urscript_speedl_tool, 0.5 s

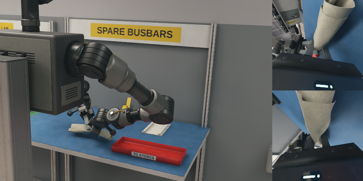R -204 586 1498, -32 59 74, -26 70 -66, 22. L -225 586 1508, 32 58 -75, 25 71 66, 24. Base. Camera 1514, 1 23 97, 100 -4 0

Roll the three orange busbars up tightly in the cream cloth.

speedl(in_tool([0.000, 0.000, 0.000, 0.00, 0.00, 0.00]), a=5) # right
rq_move(254) # right
speedl(in_tool([0.000, 0.000, 0.000, 0.00, 0.00, 0.00]), a=5) # left
rq_move(222) # left
set_base([0.000, 0.000, 0.000])
